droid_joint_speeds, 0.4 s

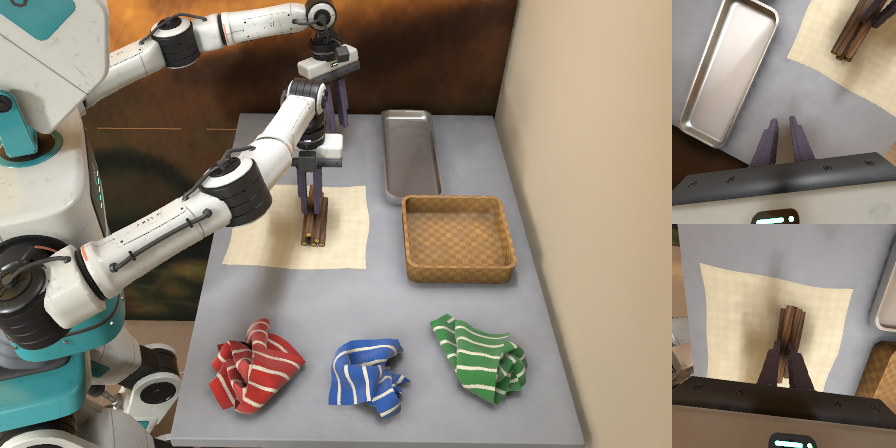R joints 103 -9 -106 50 -69 85 -12, 525 68 46, 0 -1 -100, 93 -36 0, 14. L joints 97 26 -89 37 -82 90 -63, 657 280 81, 10 -15 -98, -96 -27 -5, 21. Torso joints 301. Base. Camera 249 -898 938, 24 69 -68, 95 -32 0

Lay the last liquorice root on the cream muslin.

[-0.02, 0.00, -0.01, 0.01, -0.01, -0.02, 0.01, 0.92, 0.00, 0.00, 0.00, 0.00, 0.00, 0.00, 0.00, 0.83, 0.000, 0.000, 0.000, 0.000]
